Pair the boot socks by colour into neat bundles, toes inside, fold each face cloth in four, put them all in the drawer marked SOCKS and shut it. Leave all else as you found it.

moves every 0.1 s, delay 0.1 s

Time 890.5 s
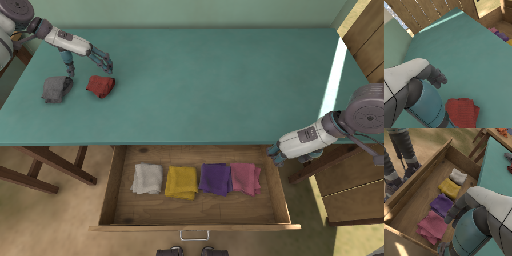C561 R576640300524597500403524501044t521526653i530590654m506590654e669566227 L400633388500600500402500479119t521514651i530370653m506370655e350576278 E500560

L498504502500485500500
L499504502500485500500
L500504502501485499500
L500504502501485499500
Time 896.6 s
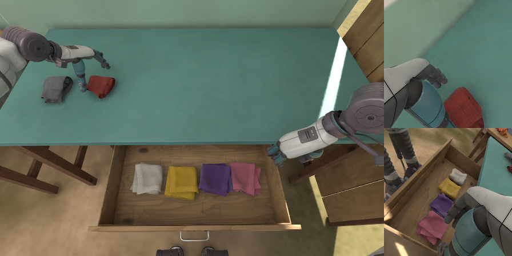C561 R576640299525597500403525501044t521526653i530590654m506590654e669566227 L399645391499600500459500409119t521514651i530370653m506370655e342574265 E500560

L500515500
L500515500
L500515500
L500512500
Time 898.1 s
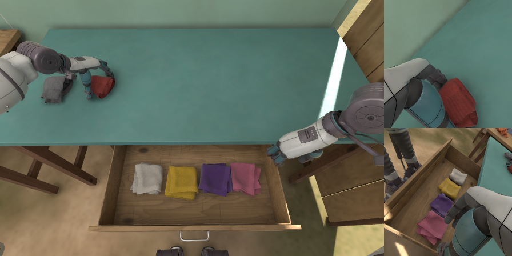C561 R576640299525597500403525501044t521526653i530590654m506590654e669565227 L399656391499600500459500409118t521510653i530373654m506371655e344578265 E500560

Lt500490500i500512500m500510499
L500498500t500490500i500509500m500510500
Lt500490500i500509500m500511501
L500499500t500489500i500510500m500511500
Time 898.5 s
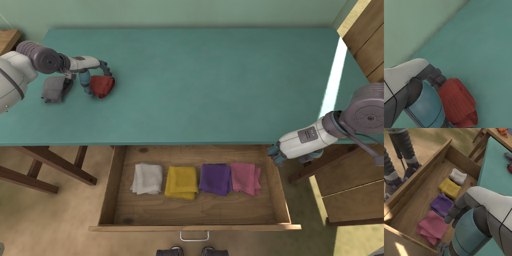C561 R576640299524597500403524501044t521526653i530590654m506590654e669565227 L399655391499600500459500409092t522497653i530387655m506383655e344578265 E500560

Lt500488500i500510500m500511500
L500499500t500489500i500510500m500511500
Lt500490500i500510500m500511500
L500499500t500491500i500511500m500511500
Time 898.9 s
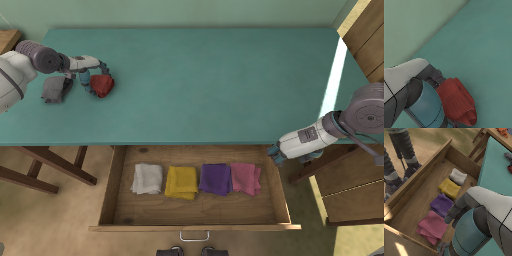C561 R576640299524597500403524501044t521526653i530590654m506590654e669565227 L399655391499600500459500409065t522484653i530400655m506397655e344578265 E500560

Lt500491500i500505500m500511500
Li500505500m500505500
Lt500498500i500504500m500505500
Lt500502500i500502500m500501500
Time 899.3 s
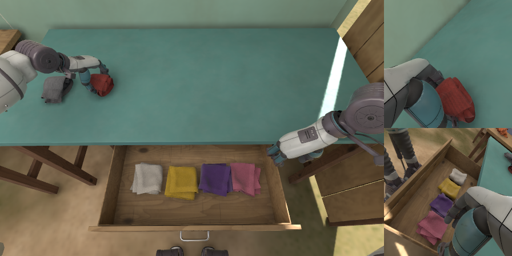C561 R576640299525597500403524501044t521526653i530590654m506590654e669565227 L399654391499600500459500409049t522477654i530407655m506407655e344578265 E500560

Lt500497499i500504499m500503499
Lt500492499i500506499m500503499
L500501500t500490499i500507499m500504500
Lt500492499m500503500
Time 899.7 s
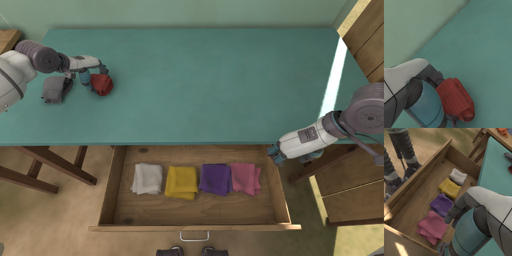C561 R576640299524597500403524501044t521526653i530590654m506590654e669565227 L399655391499600500459500409040t522472653i530412654m506410654e344578265 E500560

Lm500503500
L500501500t500498500i500502500m500503500
Lt500501500i500501500
L500502500
hold
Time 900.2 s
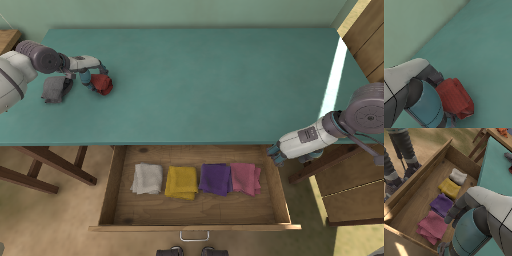C561 R576640299524597500403524501044t521526653i530590654m506590654e669565227 L399655391499600500459500409035t522470652i530414654m506414654e344578265 E500560

L500502500t500501500
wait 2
L500501500
hold
Lt500501500
L500501500i500500501
hold
Lt500500501
L500501500
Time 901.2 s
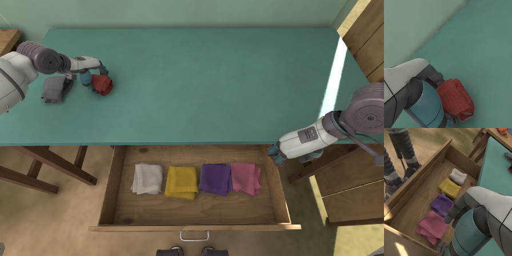C561 R576640299524597500403524501044t521526653i530590654m506590654e669565227 L399656391499600500459500409038t521472653i530414655m506414654e344579265 E500560

hold
Lt500499500
Li500501499m500501500
hold
Lt500499500
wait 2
Lt500497499i500502500m500501500
Lt500494499i500504500m500502500
Lt500490498i500506499m500503499
hold
Lt500493499i500505499m500503500
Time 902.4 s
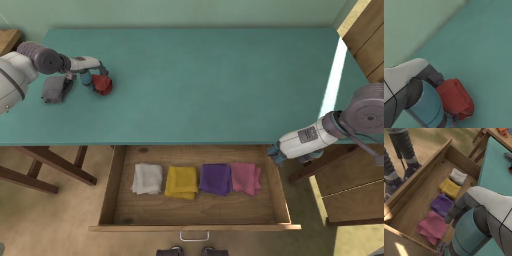C561 R576640299524597500403524501044t521526653i530590654m506590654e669565227 L399656391499600500459500409029t522466652i530418654m506416654e344579265 E500560

Lm500503500
Lt500496500
Li500503500m500503500
hold
Lt500499500i500502500
hold
Lt499500500i500501500
hold
Lt500501500i501500500
hold
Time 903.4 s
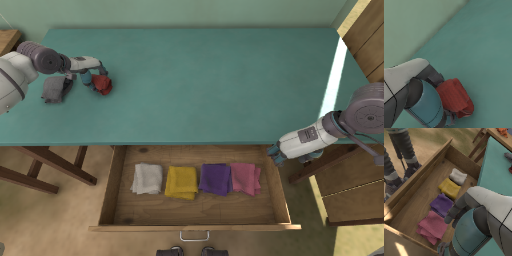C561 R576640299524597500403524501044t521526653i530590654m506590654e669565227 L399656391499600500459500409026t522466653i530420654m506419654e344579265 E500560

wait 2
L500499500i499500500
L500496499m500501500
L499492499
L499490500
L500489500
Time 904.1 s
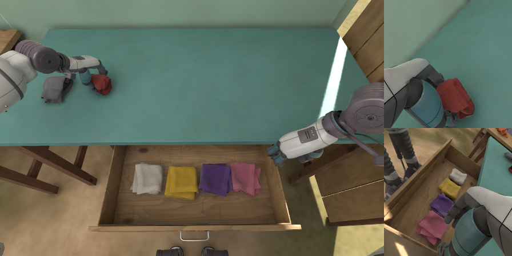C561 R576640299524597500403524501044t521526653i530590654m506590654e669565227 L399653391499600500459500409026t522466653i530420654m506420654e344577265 E500560

L501488499
L501488499500500499500
L500488499
L500488498
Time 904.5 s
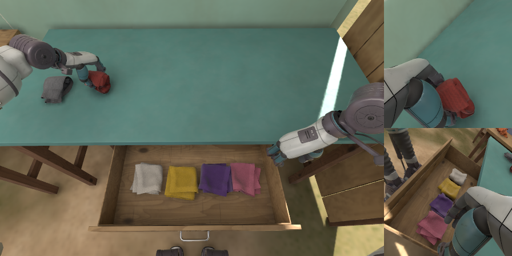C561 R576640299524597500403524501044t521526653i530590654m506590654e669565227 L399649391500600500459500409026t522466653i529420654m506420654e343576264 E500560

L501488498
L502489498499500500500
L502489498
L502490498
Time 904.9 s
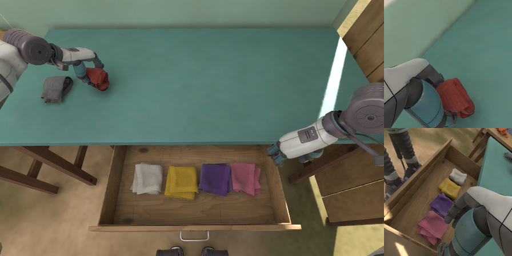C561 R576640299525597500403525501044t521526653i530590654m506590654e669565227 L399644390500600500459500409026t522466653i529420654m506420654e342574264 E500560

L502492498
L502495498
L501497498
hold
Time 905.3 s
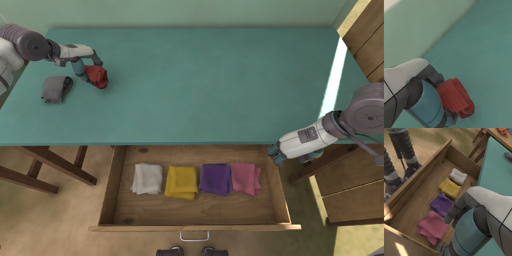C561 R576640299525597500403525501044t521526653i530590654m506590654e669565227 L400640389500600500459500409026t522466653i529420654m506420654e341573263 E500560

L500499500
hold
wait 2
L502500495500501500500t500499500i500501500
L505499490500503500500t500495499i500503499m500502499
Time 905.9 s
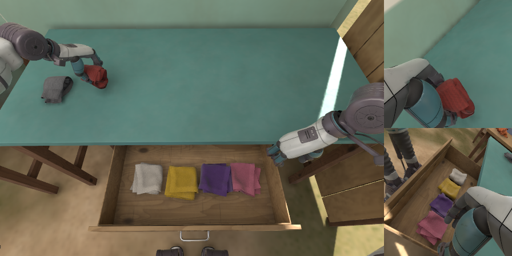C561 R576640299525597500403525501044t521526653i530590654m506590654e669565227 L400640389500600500459500409026t522466653i529420654m506420654e341573263 E500560

L508498483500505500500t500492498i500506498m500503499e494491491
L511497477500506499500t500492498
L512496475500507499500
L512498474499507499500i500502500
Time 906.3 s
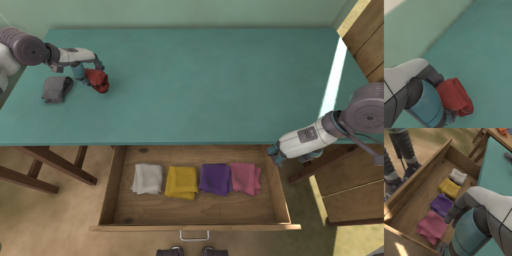C561 R576640300524597500403524501044t521526653i530590654m506590654e669566227 L405640380501600500451500413018t522461652i530424653m506422654e338569258 E500560

L511497476499507499500t500497500
L512498476500507499500
L512498475500508499500
L512498475499508499500t500499500i500501500
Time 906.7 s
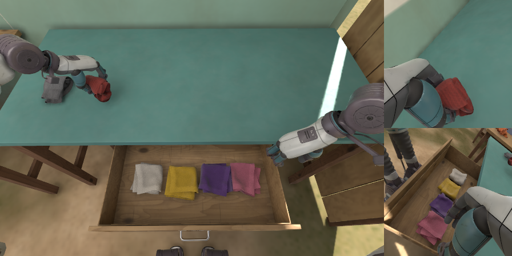C561 R576640300524597500403524501044t521526653i530590654m506590654e669566227 L409639370501600500443501418018t522460652i530423654m506422654e336567254 E500560

L512498475499507499500t500500501m500501500
L512499475499507499500t500501500i500500501
L512499475499507499500
L512499476499507500500
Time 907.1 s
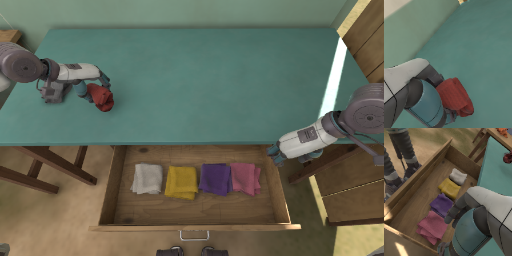C561 R576640300524597500403524501044t521526653i530590654m506590654e669566227 L415638358502600499434501425020t522463653i529422655m506422654e333563248 E500560

L512500475499507500500
L512500475499508499500t500500501
L513500475498508499500m500501501
L512500475498507499500
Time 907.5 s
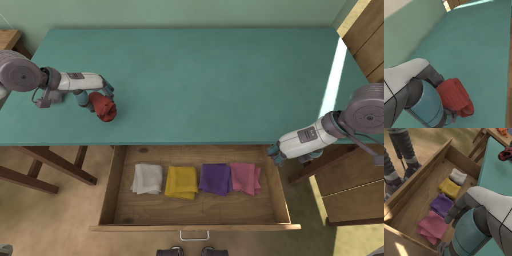C561 R576640300524597500403524501044t521526653i530590654m506590654e669566227 L421638347502600497426500433021t522464653i529423655m506422654e332561245 E500560

L512501474498507500500
L513501474499508500500t500498500i500502500m500502500
L514501475499508499500t500498499
L513501475498508499500
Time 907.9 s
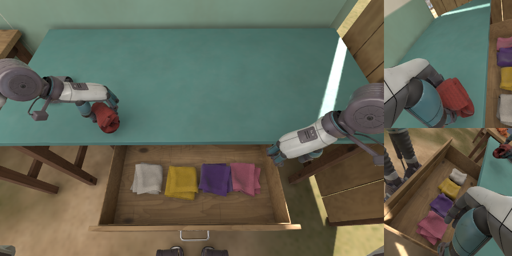C561 R576640300524597500403524501044t521526653i530590654m506590654e669566227 L426638336502600496419499442020t522463654i529423655m506423655e331559242 E500560

L512501474498507499500t500498499m500502499
L513501474498507499500
L513502475499508500500
L513502476499508500500
